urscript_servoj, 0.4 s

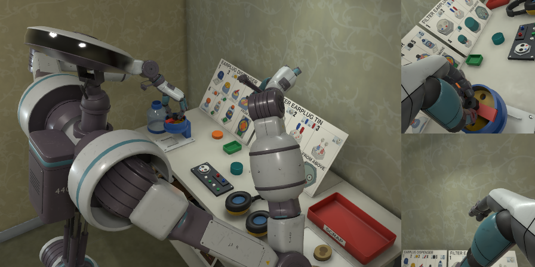R joints 56 35 -18 133 40 -71 71, 641 -70 561, 39 74 -55, 89 -15 43, 119, tips 21 -14 152, 30 130 154, 6 130 155. L joints 86 80 -90 95 111 -41 -44, 629 502 154, 2 1 -100, -71 71 -1, 18, tips 22 -39 152, 33 -82 154, 9 -73 154. Torso joints 536. Camera -253 -874 1193, 49 65 -58, 80 -60 0
servoj([0.9769, 0.6029, -0.3103, 2.3291, 0.7017, -1.2313, 1.2316]) # right
rq_move(0) # right
set_thumb([0.021, -0.014, 0.152]) # right
set_index([0.030, 0.130, 0.154]) # right
set_middle([0.006, 0.130, 0.155]) # right
servoj([1.5034, 1.3961, -1.5703, 1.6579, 1.9292, -0.7210, -0.7681]) # left
rq_move(216) # left
set_thumb([0.022, -0.039, 0.152]) # left
set_index([0.033, -0.082, 0.154]) # left
set_middle([0.009, -0.073, 0.154]) # left
set_torso([0.536])

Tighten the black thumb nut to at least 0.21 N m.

servoj([1.5052, 1.3837, -1.5659, 1.6457, 1.9486, -0.7482, -0.7831]) # left
rq_move(210) # left
set_thumb([0.022, -0.038, 0.152]) # left
set_index([0.033, -0.084, 0.154]) # left
set_middle([0.008, -0.075, 0.154]) # left
